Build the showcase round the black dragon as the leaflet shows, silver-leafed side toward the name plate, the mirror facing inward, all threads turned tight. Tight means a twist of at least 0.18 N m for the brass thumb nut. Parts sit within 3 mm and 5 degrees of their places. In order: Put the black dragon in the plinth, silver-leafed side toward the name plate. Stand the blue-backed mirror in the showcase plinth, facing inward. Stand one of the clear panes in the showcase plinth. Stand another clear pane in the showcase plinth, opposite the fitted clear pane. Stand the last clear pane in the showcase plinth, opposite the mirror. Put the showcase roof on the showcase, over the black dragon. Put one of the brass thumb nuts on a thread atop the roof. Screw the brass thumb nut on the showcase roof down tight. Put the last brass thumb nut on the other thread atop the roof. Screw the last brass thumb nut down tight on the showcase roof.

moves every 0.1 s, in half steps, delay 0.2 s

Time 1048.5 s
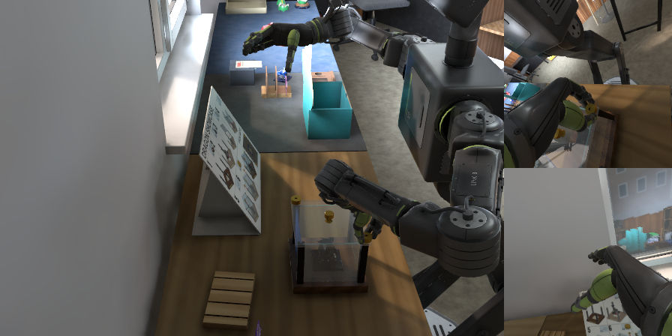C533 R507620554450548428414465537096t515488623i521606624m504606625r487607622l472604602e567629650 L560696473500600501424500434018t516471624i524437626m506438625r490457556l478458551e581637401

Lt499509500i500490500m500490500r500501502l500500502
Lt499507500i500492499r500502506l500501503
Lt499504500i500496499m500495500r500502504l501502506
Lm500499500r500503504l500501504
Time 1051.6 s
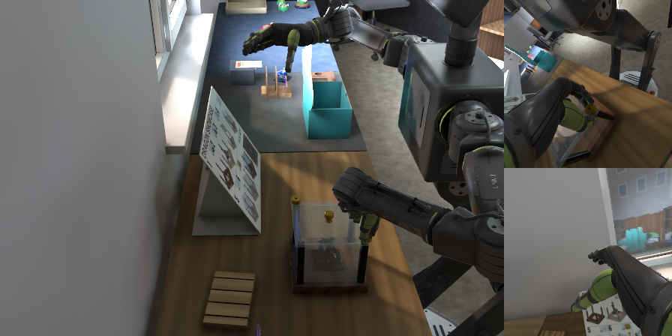C533 R507620554450548428414465537096t515488623i521606624m504606625r487607622l472604602e567629650 L560696473500600500458500409018t516470624i523437625m506437625r490460564l479461558e594637398

Ll500500498
Lt501479493r500500497l500500498
Lt501478492i498511496m500511495l500500498
Lr500499497l500499498
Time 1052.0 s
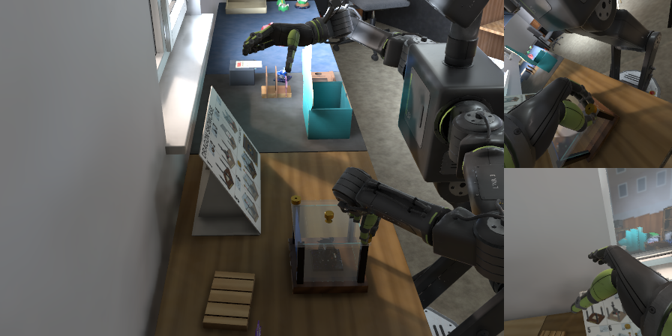C533 R507620554450548428414465537096t515488623i521606624m504606625r487607622l472604602e567629650 L560696473500600500458500409017t516470624i524437625m506437625r490460561l479461555e594637398

Lt502477491m500512495l500499498
L501498501500512500500t502476491
L501500501500522500500i498512496r499499499l500499499
L501500501500526500500t501474490i498513496m499513494l500499499
L503500500500528500500t500472489i498514495m499514494r500499499
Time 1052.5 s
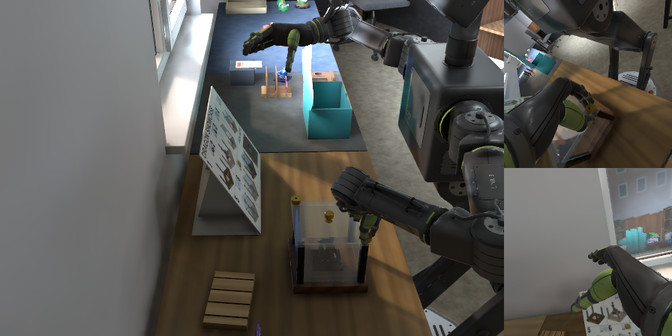C533 R507620554450548428414465537096t515488623i521606624m504606625r487607622l472604602e567629650 L560696473500600500453500412017t517470624i523437625m506437625r490459557l478459552e593637398

L503500500500528500500m500513494r500498499
L503500500500528500500
L501500501500528500500t497472488
L501500501500528500500e469496509
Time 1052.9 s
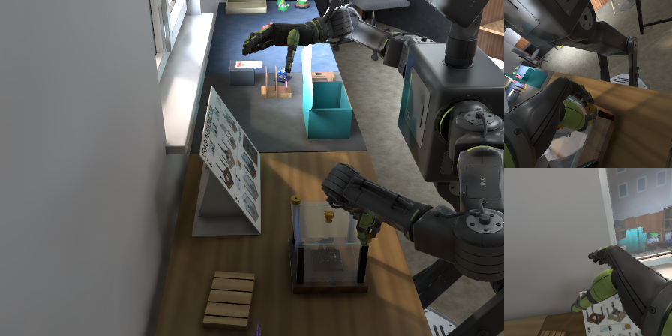C533 R507620554450548428414465537096t515488623i521606624m504606625r487607622l472604602e567629650 L560696473500600500436500423017t519469624i523437625m506438625r490457556l478459551e587638399

L503500500500520500500
L503500500499514501500t494473489
L503500500499510501500
L503500500500510500500t492473489
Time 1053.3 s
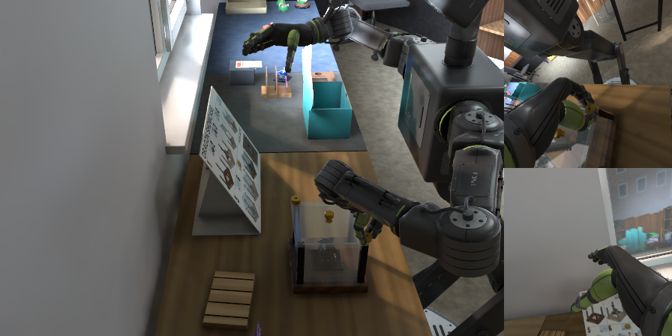C533 R507620554450548428414465537096t515488623i521606624m504606625r487607622l472604602e567629650 L560696473500600500424500435016t521469624i523437625m506438625r490457556l478459551e581637401

L503500500500510500500
L503498500500498500500
hold
Lt491473489m500513495
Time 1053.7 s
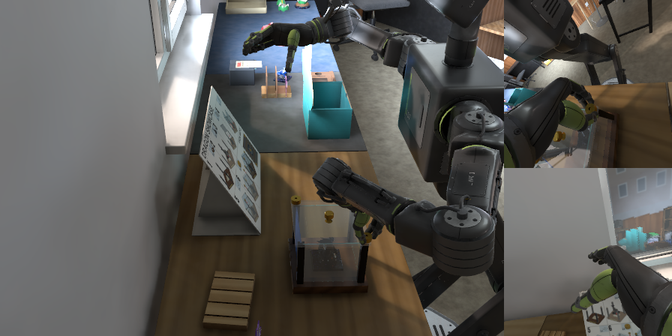C533 R507620554450548428414465537096t515488623i521606624m504606625r487607622l472604602e567629650 L560696473500600500420500440016t520469624i523437625m506438625r490457556l478459551e579637402

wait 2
L501498501t496479492i499511496m500511495
L501496501t498491498i500504499m500504499
Lt501501500i500499500m500499500
Lt500503500i499497500m500497500
Lt500504500i499495500m500495500
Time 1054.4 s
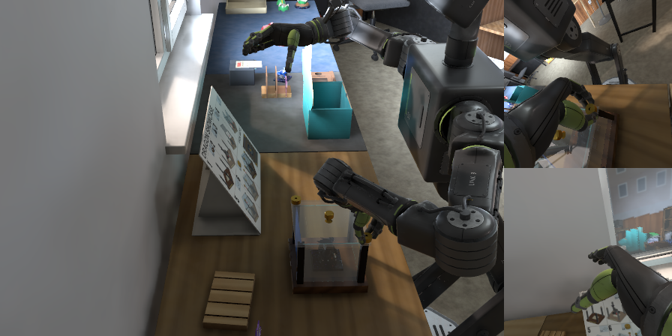C533 R507620554450548428414465537096t515488623i521606624m504606625r487607622l472604602e567629650 L560696473500600500422500437018t519470624i524437625m506437625r490457556l478459551e580637402

Lt497509500i500491500m500491500r500500503l501502502
Lt497507500i500493500r500501504l501502506
Lt497504500i500497500m500496500r500502507
Re501492501 L501496501t498501500r500501504l500501503e497486500
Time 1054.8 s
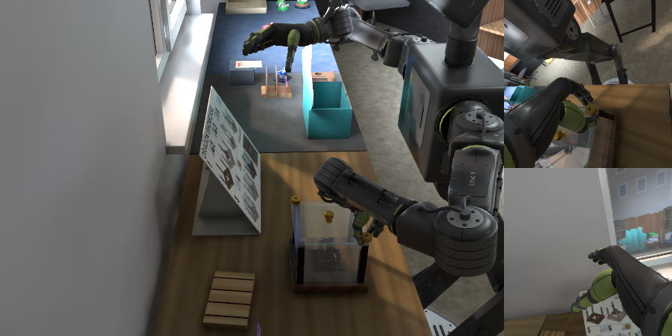C533 R507620554450548428414465537096t515488623i521606624m504606625r487607622l472604602e567629650 L560696473500600500422500438033t518477624i523429625m506429626r490457558l479460552e580637402

L503486500r500500503l500500502e499484501
L503474500t499500500r500500502l500500502
L503452500i500499500r500500502
L503430500l500500502
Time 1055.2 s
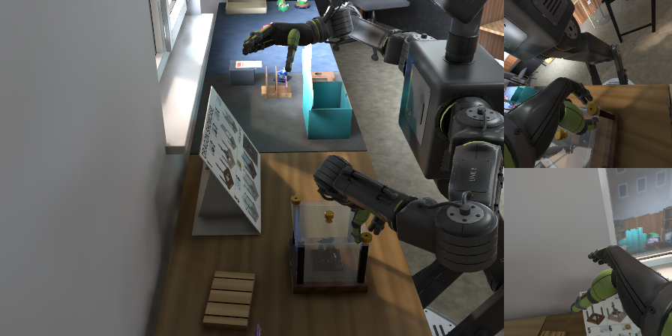C533 R507620554450548428414465537096t515488623i521606624m504606625r487607622l472604602e567628651 L560694473500600500422500438037t516479624i523428625m506427626r490459563l478461557e580635402

L503418500r500501501
L503414500r500501501
L501424499497502500500r500501501
L500442500
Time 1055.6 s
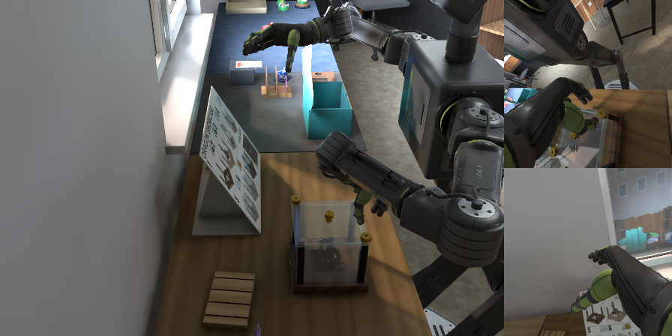C533 R507620554450548428414465537096t515488623i521606624m504606625r487607622l472604602e567628651 L560678473500600501422500438037t515479624i523427625m506427626r490459565l478461560e581632401

L501468501500500500500
hold
L503498500
L503498500
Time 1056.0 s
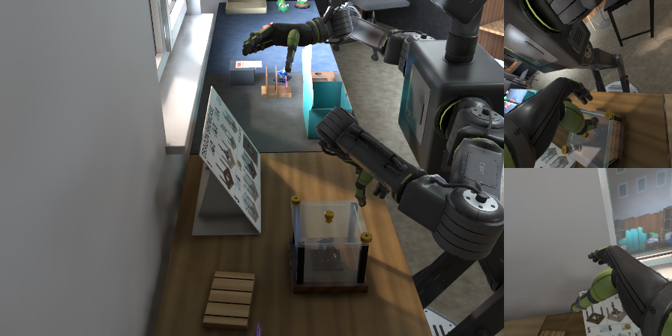C533 R507620554450548428414465537096t515488623i521606624m504606625r487607622l472604602e567628651 L560668473499600500422500438037t515479624i523427625m506427626r490460566l478461560e580629402

hold
hold
hold
hold
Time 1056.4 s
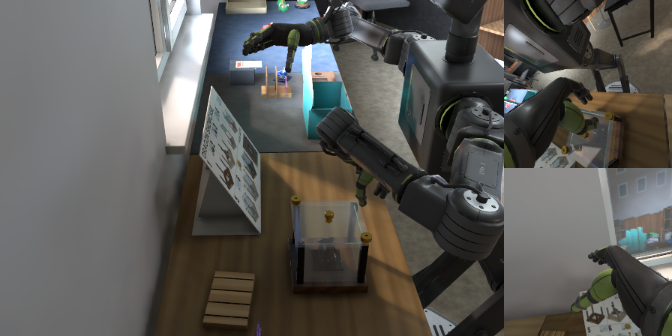C533 R507620554450548428414465537096t515488623i521606624m504606625r487607622l472604602e567628651 L560668473499600500422500438037t515479624i523427625m506427626r490460566l478461560e580629402

hold
hold
hold
hold
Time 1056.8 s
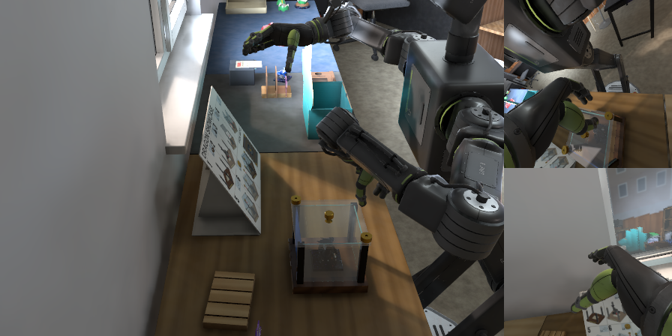C533 R507620554450548428414465537096t515488623i521606624m504606625r487607622l472604602e567628651 L560668473499600500422500438037t515479624i523427625m506427626r490460566l478461560e580629402

done
